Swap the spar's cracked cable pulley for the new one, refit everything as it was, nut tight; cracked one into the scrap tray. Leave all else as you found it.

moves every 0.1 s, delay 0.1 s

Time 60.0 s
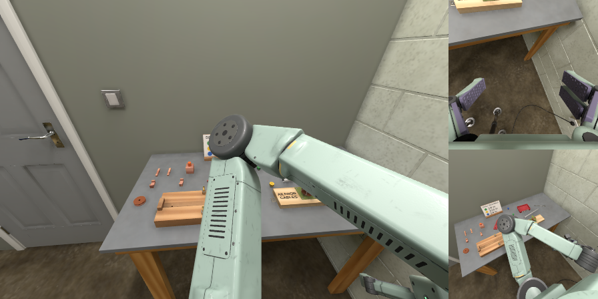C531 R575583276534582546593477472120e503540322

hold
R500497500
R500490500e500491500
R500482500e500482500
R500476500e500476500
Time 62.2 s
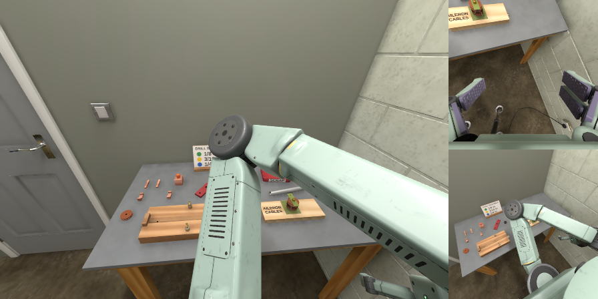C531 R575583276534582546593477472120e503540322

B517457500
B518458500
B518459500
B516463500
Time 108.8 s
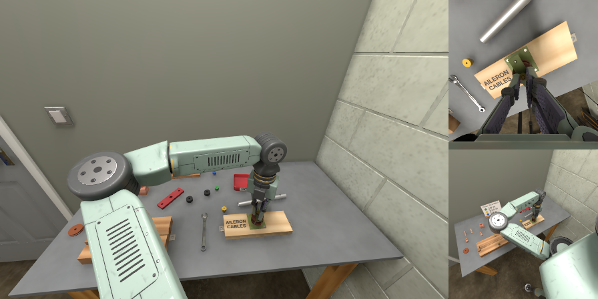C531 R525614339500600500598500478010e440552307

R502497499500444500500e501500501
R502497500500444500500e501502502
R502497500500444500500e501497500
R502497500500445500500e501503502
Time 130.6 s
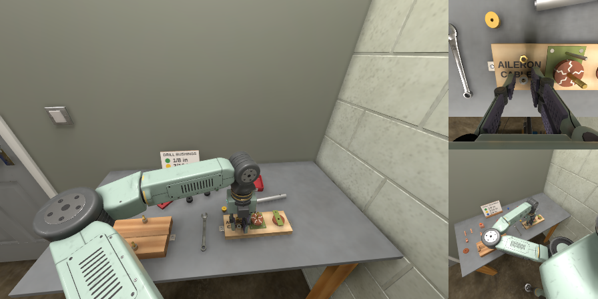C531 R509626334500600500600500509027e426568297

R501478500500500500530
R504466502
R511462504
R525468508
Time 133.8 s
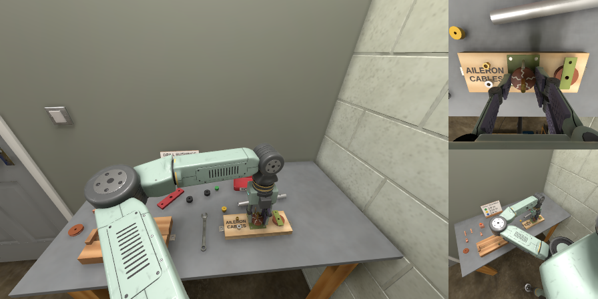C531 R525620340500600500600500509040e440562310

R500472502
R500472511504501499500
R500474523509501498500
R499481538513502497500
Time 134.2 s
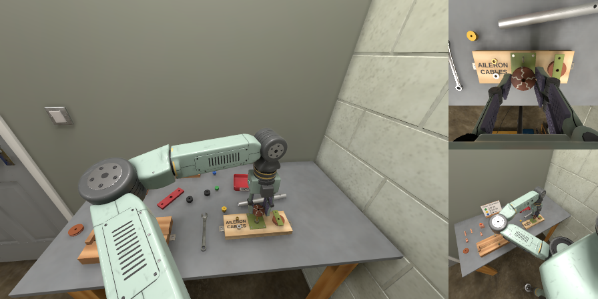C531 R525609343501600504600499508040e440557309

R498488550515503497500
R498494557517503497500
R498498559517503498500e501508504
R498501557513503500500e508509510
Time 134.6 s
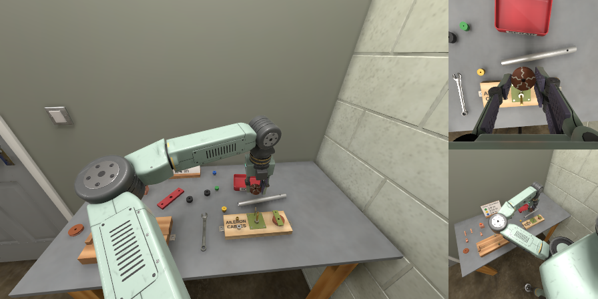C531 R524604363505597524600494504040e441558309

R498506557507503502500
R498515554504503504500
R498523548502503504500
R499529534502502503500
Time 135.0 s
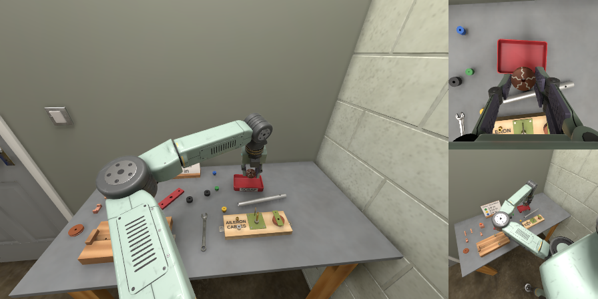C531 R523608386503594533600497499040e448562316

R499529519501502503500
R500520507
hold
hold
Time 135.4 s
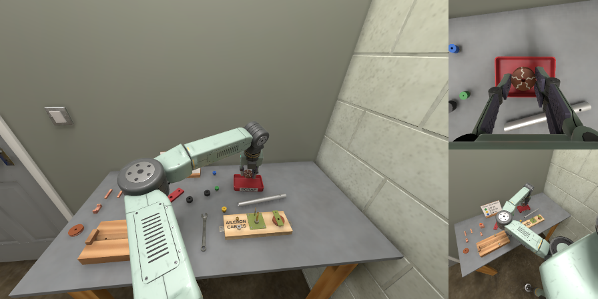C531 R523617394501594534600500497040e450565318

hold
R501508500
R501517500
R501522500
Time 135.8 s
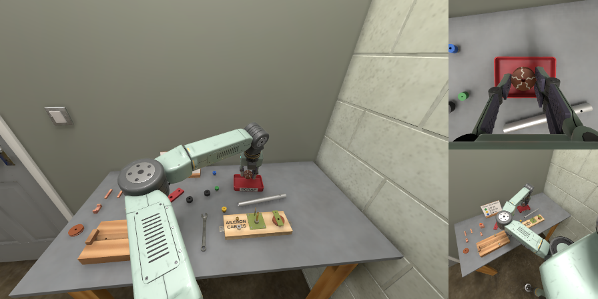C531 R523619394501594534600500497040e450567319

R501521499
R501516499
R500512500
R500507500
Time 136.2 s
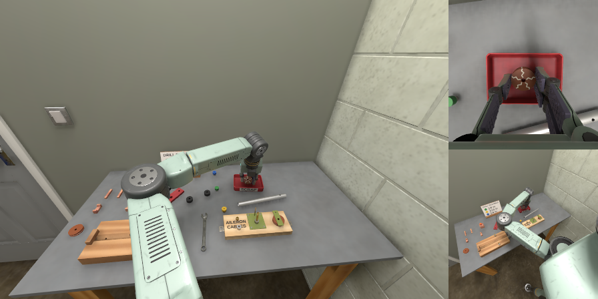C531 R523627393501594534600500497040e450570319

R500503500
R500501500
hold
hold
hold
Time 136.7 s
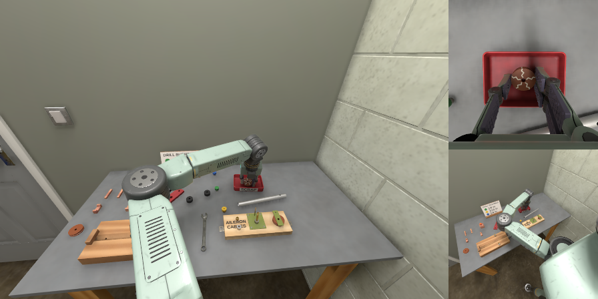C531 R523629393501594534600500497040e450571319

R500500500500500500514
hold
hold
hold
hold
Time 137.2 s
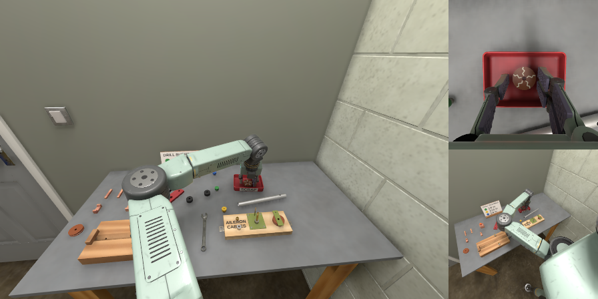C531 R523629393501594534600500497054e450571319

hold
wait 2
R500490500
R499479500
R498471500501500499500
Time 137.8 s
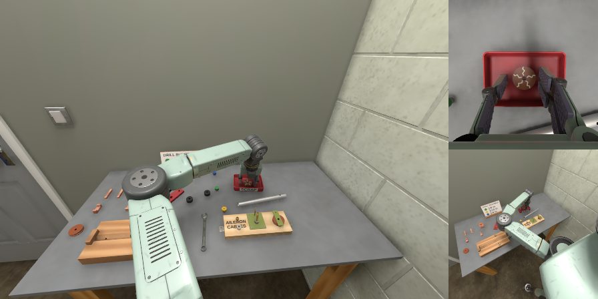C531 R523626393501594534600500497054e450569319

R496469498502499499503
R484467494503499499500
R470466490504499498500
R458472486504499499500
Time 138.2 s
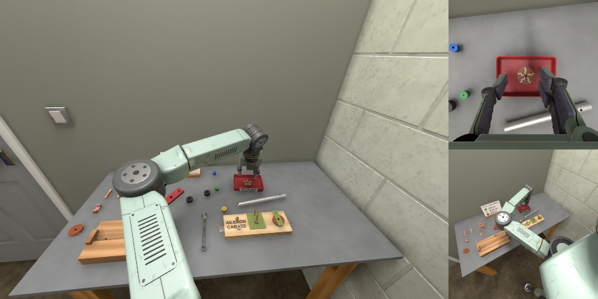C531 R519613392502593537600499498057e444563313

R451481483504499500500
R449491481503499502500
R445495481502498504500e466501463
R446498481500498504500
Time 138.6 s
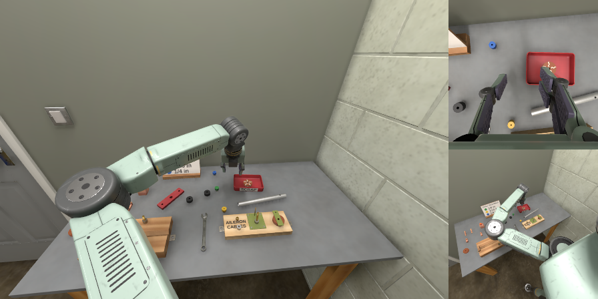C531 R498606384500591542600500499057e428561298

R446500481499498504500
R445501480498498505500
R447501480498498505500
R447500481498498505500
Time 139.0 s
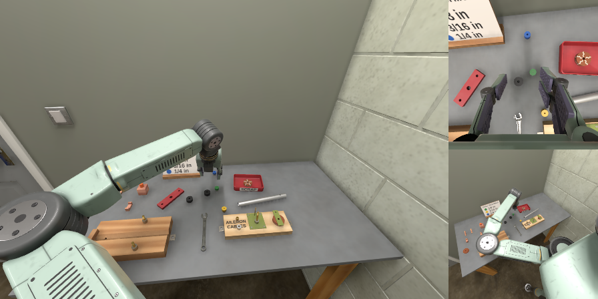C531 R476605376494591541600506502057e418561282

R445500481498497505500
R446500481498497505500
R446500481498498504500
R446500481498498504500
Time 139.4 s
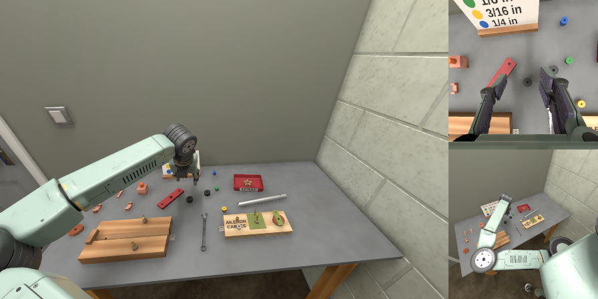C531 R453605368486591539599513505057e412562266

R446500481498498505500
R447500481498498505500
R447500481498497505500
R447500481498497504500
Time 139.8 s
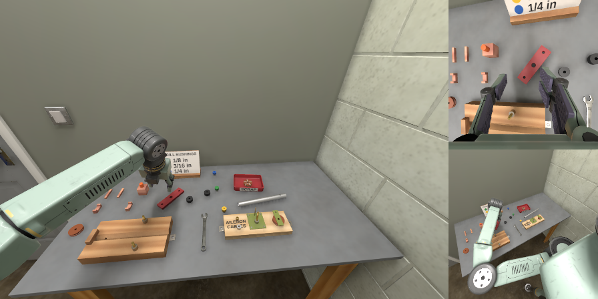C531 R430605359480591536598519507057e409562253

R446500480498498504500
R445500480498498504500
R446500480498498505500
R446500480498497504500
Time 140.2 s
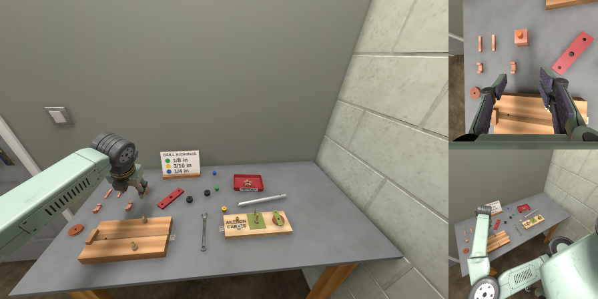C531 R408605351474591533596525510057e409563242

R445500480497497504500e499506483
R447502480495498501500e499506491
R450505481493498497500e500502497
R449511481490498493500e499503509
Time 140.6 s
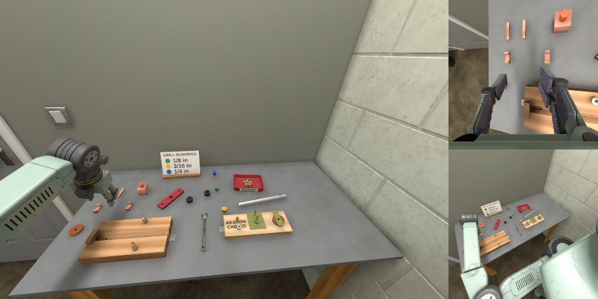C531 R385606342470592527595528511057e408565237

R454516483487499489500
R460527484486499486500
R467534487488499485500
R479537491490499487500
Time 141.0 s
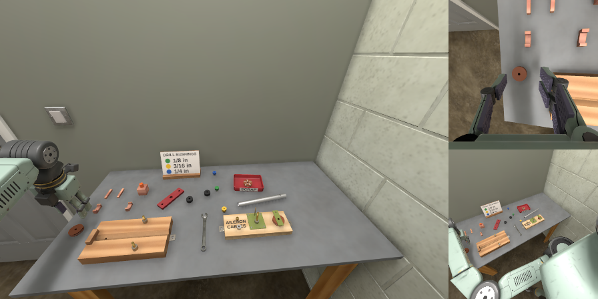C531 R367614335487599510599512509057e408569247

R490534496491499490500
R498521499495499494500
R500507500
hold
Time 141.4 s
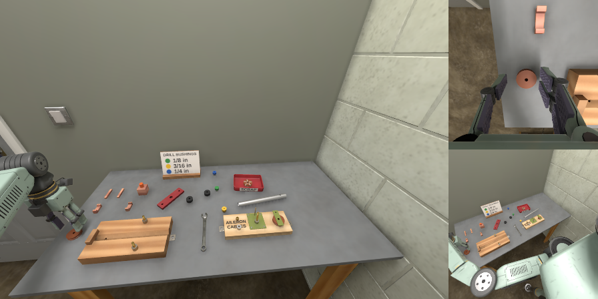C531 R363625333501600500600499510057e408573254

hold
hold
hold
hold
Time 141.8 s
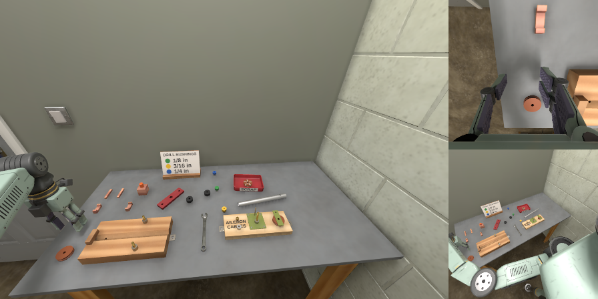C531 R363625333500600500600500510057e408573254

R500491500
R500483498
R504480488
R509485477
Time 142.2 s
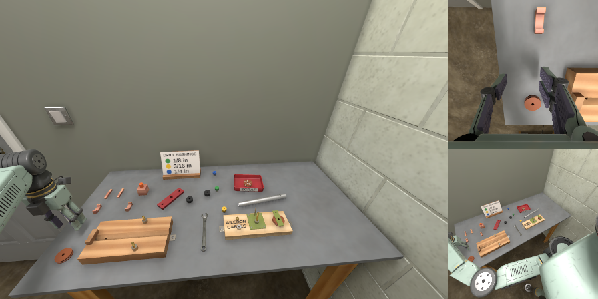C531 R363621332500600500600500510057e408571253

R513496466
R515507463
R511517473
R506521485
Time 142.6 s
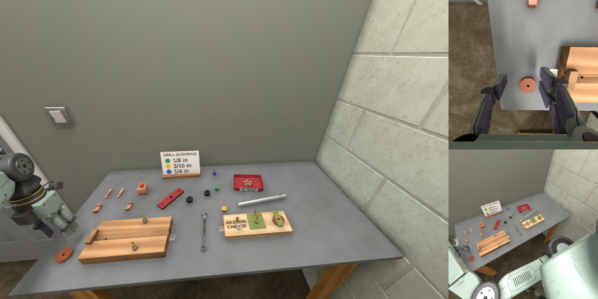C531 R369620319499600501600501510057e407571236

R502516496
hold
hold
hold
